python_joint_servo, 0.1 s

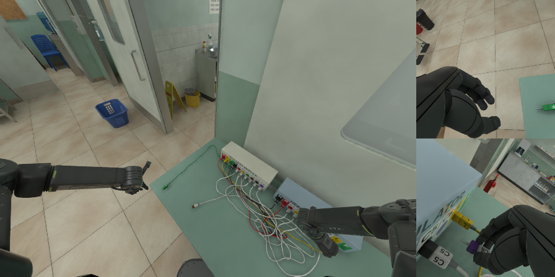R joints 53 57 -126 82 -123 70 13, 232 -505 44, 1 -23 -97, -71 -69 16, 8, tips 12 29 104, 19 49 105, 5 50 105, -8 36 47, -18 35 43. L joints 82 57 -128 109 -136 64 -26, 432 310 172, 9 -29 -95, -25 -93 26, 17, tips 13 -24 105, 20 -54 105, 5 -54 105, -8 -33 56, -18 -33 50. Torso joints 920. Base. Camera 134 0 813, 70 0 -71, 1 -100 0
right.servo_j([0.918, 0.993, -2.206, 1.427, -2.138, 1.227, 0.222])
right.gripper.move(0.008)
right.move_thumb(0.012, 0.029, 0.104)
right.move_index(0.019, 0.049, 0.105)
right.move_middle(0.005, 0.050, 0.105)
right.move_ring(-0.008, 0.036, 0.047)
right.move_little(-0.018, 0.035, 0.043)
left.servo_j([1.435, 0.992, -2.229, 1.908, -2.366, 1.123, -0.459])
left.gripper.move(0.017)
left.move_thumb(0.013, -0.024, 0.105)
left.move_index(0.020, -0.054, 0.105)
left.move_middle(0.005, -0.054, 0.105)
left.move_ring(-0.008, -0.033, 0.056)
left.move_little(-0.018, -0.033, 0.050)
torso.move(0.920)
base.move(0.000, 0.000, 0.000)

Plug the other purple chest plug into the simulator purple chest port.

right.servo_j([0.918, 0.973, -2.191, 1.327, -2.099, 1.205, 0.147])
right.gripper.move(0.000)
right.move_thumb(0.014, 0.046, 0.097)
right.move_index(0.019, 0.041, 0.102)
right.move_middle(0.005, 0.042, 0.102)
right.move_ring(-0.009, 0.036, 0.046)
left.servo_j([1.435, 0.993, -2.229, 1.909, -2.367, 1.123, -0.458])
left.move_ring(-0.009, -0.033, 0.056)
